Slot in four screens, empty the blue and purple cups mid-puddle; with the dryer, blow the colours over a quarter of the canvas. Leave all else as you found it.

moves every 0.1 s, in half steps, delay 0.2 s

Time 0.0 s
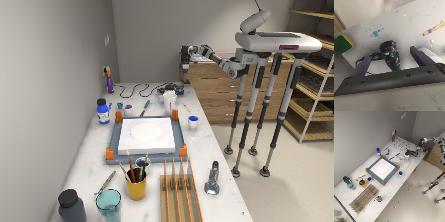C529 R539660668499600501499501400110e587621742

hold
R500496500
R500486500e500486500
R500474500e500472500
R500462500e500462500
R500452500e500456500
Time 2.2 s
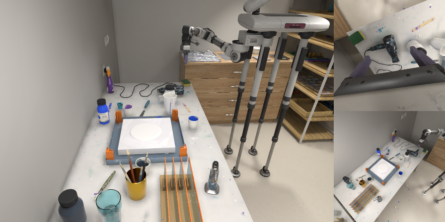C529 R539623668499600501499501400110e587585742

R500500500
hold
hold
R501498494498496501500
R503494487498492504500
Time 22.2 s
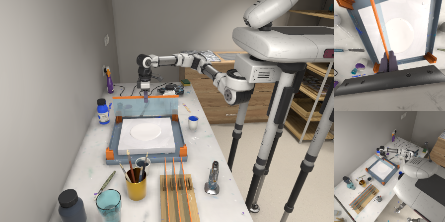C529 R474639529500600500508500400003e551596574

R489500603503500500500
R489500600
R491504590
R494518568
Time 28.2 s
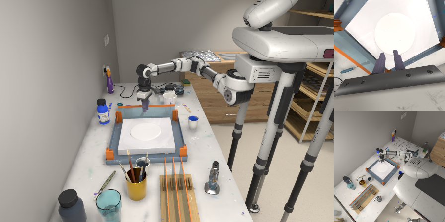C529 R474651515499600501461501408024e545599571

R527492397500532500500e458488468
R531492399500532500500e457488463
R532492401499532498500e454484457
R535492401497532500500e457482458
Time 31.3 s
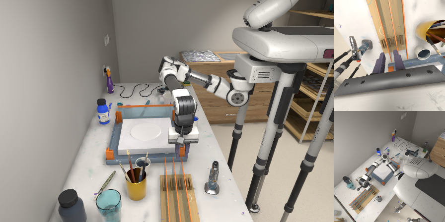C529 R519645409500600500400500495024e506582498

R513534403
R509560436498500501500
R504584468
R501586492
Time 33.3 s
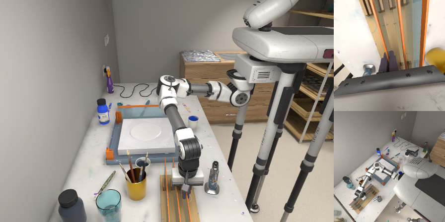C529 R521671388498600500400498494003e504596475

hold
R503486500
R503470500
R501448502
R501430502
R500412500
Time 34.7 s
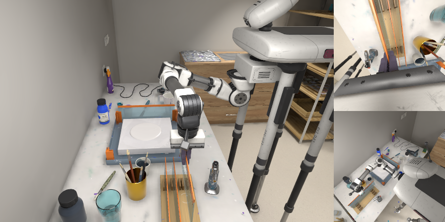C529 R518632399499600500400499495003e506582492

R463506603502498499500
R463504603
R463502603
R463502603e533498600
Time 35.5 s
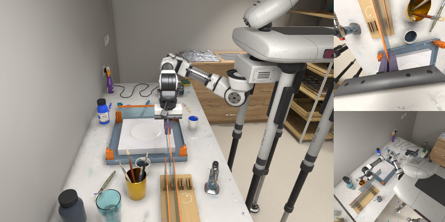C529 R502633445499600500400499494003e515586536

R463500603
R463500603
R463500603
R463504603e558506561
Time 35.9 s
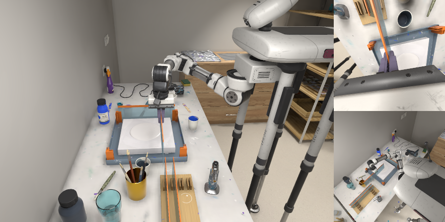C529 R495633467499600500400499493003e526590553

R463506603501500502500e556504552
R465510602e551514546
R465514599e549502537
R466516593e550488532
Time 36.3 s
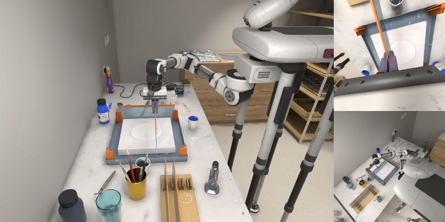C529 R487634490499600500400499492003e538593565

R471514584e540490524
R480512561
R487508537
R493504516
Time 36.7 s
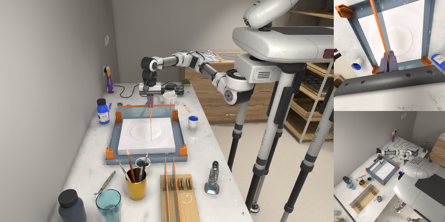C529 R480638509499600501400499493003e546592570

R498500504500498500500
hold
R500498497500500500500
hold
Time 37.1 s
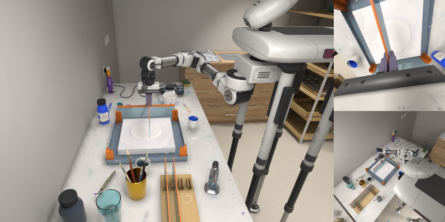C529 R479639513499600501400499492003e547593571

hold
hold
R508498501
R520498502
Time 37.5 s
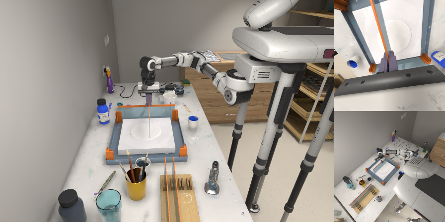C529 R479639512499600501400499492003e547593571

R537500503
R553502505
R575502506
R590500509
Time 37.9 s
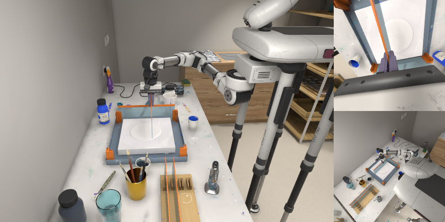C529 R485639513499600501400499492003e552593574

R600500508
R603502508
R600502508
R593504509
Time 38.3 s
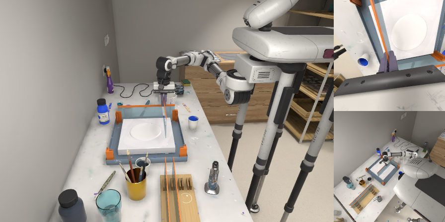C529 R504639514499600501400499492003e568594580

R573518507
R549534503
R524540501
R507540499
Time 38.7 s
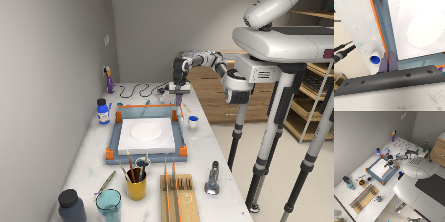C529 R522642516499600501400499492003e582597583

R500530500
R498520501
R500516500
R500516500
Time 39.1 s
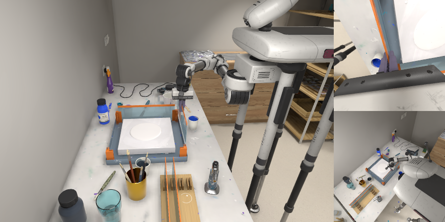C529 R524650516499600501400499492003e583601584

R500514500
R500512500
R500506500
hold
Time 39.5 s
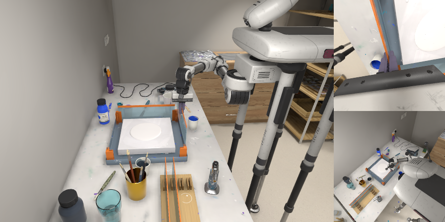C529 R524653516499600501400499492003e583603584

hold
R500506500
R500516500
R500528500
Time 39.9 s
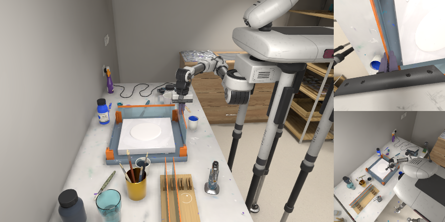C529 R524655516499600501400499492003e583603584

R500538500
R500546500
R500548500
R500544500
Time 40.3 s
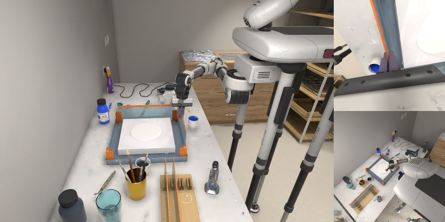C529 R524663516499600501400499492003e583607584

R500538500
R500528500
R500518500
R500510500
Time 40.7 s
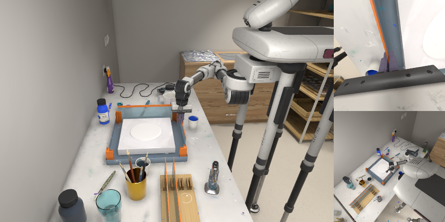C529 R524671516499600501400499492003e582611584

R500508500
hold
hold
hold
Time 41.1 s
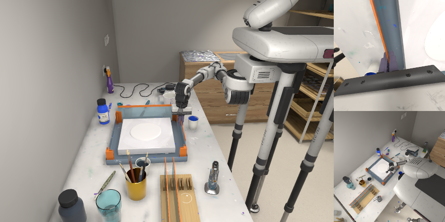C529 R524673516499600501400499492003e582612584

R500500500500500500521
hold
hold
hold
hold
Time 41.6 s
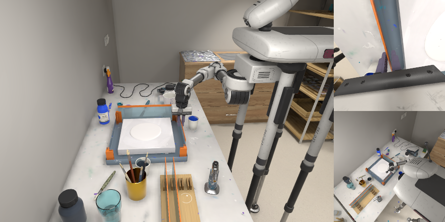C529 R524673516499600501400499492024e582612584

hold
hold
hold
R502488499
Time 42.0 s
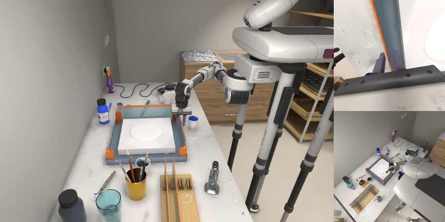C529 R524673516499600501400499492024e582612584

R502474499
R500450500
R499428498e500468500
R494412489e483462496
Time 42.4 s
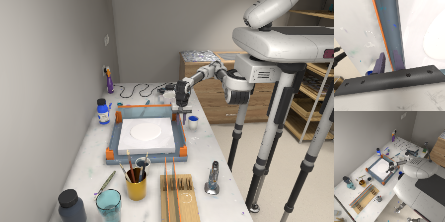C529 R524667516499600501400499492024e582609584

R488406479
R481408464
R476412452
R474416444
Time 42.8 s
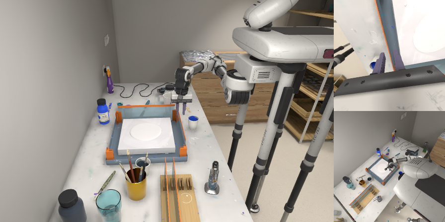C529 R522648511499600501400499492024e576599583

R472422438500502500500
R469446425
R466472412
R467490403
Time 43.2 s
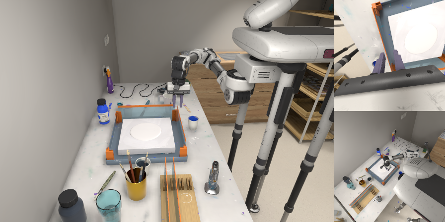C529 R516632498499600501400499493024e559586575

R471498399
R478500399
R481500399498502501500e408502426
R484500396e411508421
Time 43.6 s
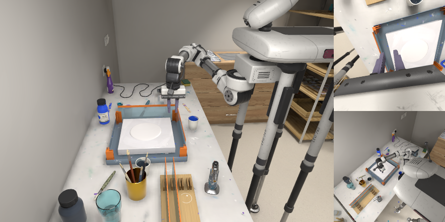C529 R509631476499600501400499493024e539578560

R487502396e424496415
R493504397500500500500e429504411
R498508398e429522408
R504524401e442520411
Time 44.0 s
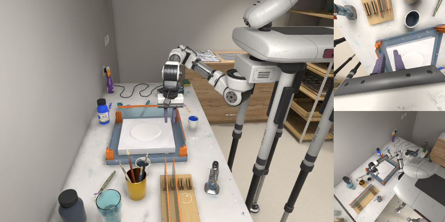C529 R506631453499600501400499494024e521579542

R506538407498502501500
R506542417
R507540430
R505532449
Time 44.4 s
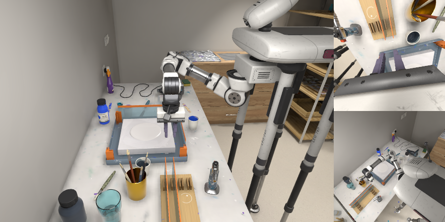C529 R507638433499600501400499495024e511582523

R503520469
R501508486
hold
hold
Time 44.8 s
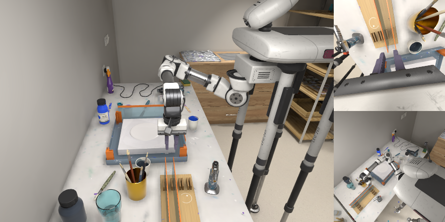C529 R508643425499600501400499494024e508584515

hold
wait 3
R503502487
R504504471
R508506444
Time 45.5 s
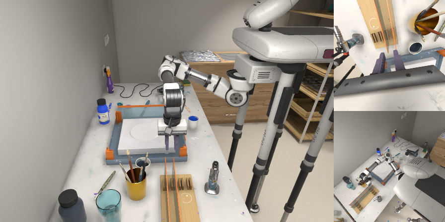C529 R508643424499600500400499494024e507584514

R512510420
R515512405
R516514396
R514522395
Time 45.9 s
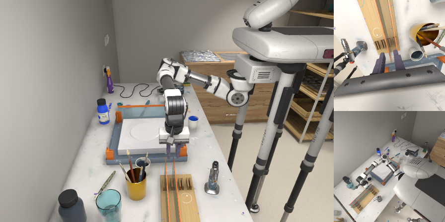C529 R510645409499600501400499494024e505584498

R513534403
R509562436
R504586471
R501586492
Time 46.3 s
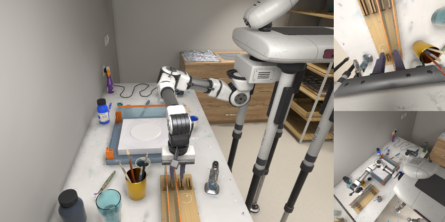C529 R513653389499600501400499494024e505589478

R502572499
R500554500
R500536500499500498500
R498518501
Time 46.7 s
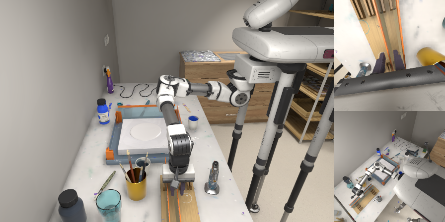C529 R513669388499600500400499494024e504597476

hold
hold
hold
R500500500500500500476
hold
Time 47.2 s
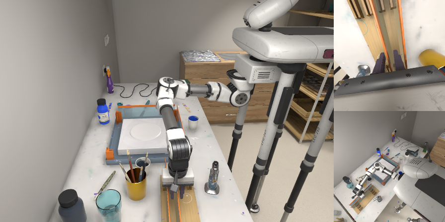C529 R513671388500600500400500494024e503598477

hold
hold
hold
hold
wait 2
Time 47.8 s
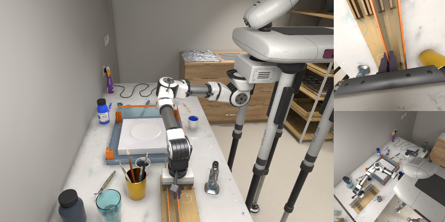C529 R513671388499600500400499494003e503598477

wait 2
R503486500
R503470500
R503446500
R502428499
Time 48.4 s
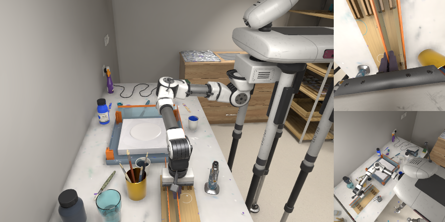C529 R513670388499600500400499494003e504597477

R500410500
R498398501
R497392503
R492394509501496502500
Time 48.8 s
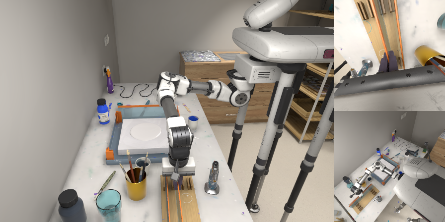C529 R513653388500600500400500494003e505588478

R480418532501484502500
R465446555500472500500
R455478568499464498500
R453498572500462500500
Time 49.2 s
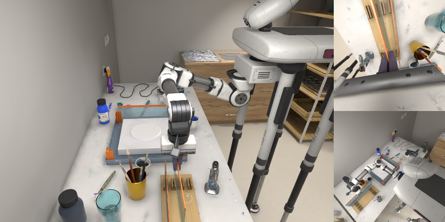C529 R510633393499600500401499486003e507581485

R455506574500462500500
R457504574500462500500
R459504576501464502500
R462504576501464502500
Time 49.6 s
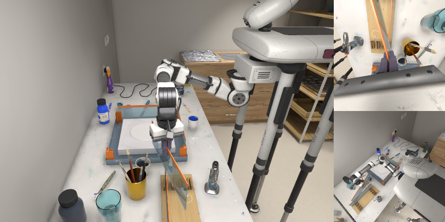C529 R500632409499600500409499459003e505584501

R464502576500462500500
R466500578502462499500
R467498579502462499500
R470500580500462500500
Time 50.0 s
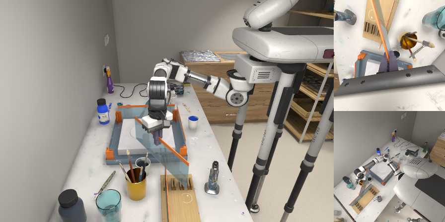C529 R492633426499600500424499435003e507588516

R473500580500462500500
R473498580500462500500
R474498579500464500500e529496564
R477500579501464502500e534484560
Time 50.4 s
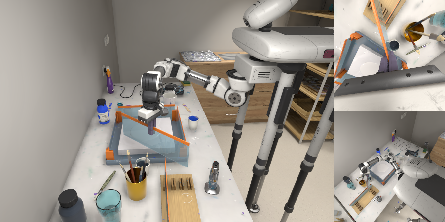C529 R486633443499600500446500416003e511592530

R481502581501462502500
R481504581500462500500
R483510579502462499500e533514556
R484516578502464499500e541492552
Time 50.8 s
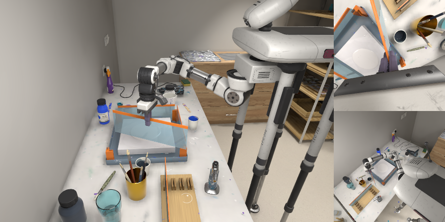C529 R481633461499600500472500404003e518592544

R489518574500466500500e541496549
R489516566500468500500e533510543
R491512549500476500500
R495508528500486500500
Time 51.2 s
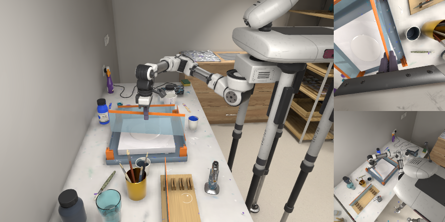C529 R478637477499600500498500400003e526593554

R499504511
hold
hold
R500498500
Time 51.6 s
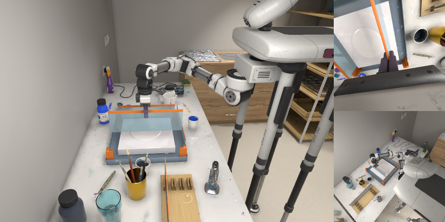C529 R477639483499600500508500400003e528594556

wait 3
R499500493
R502500483
R503500466
R505500449
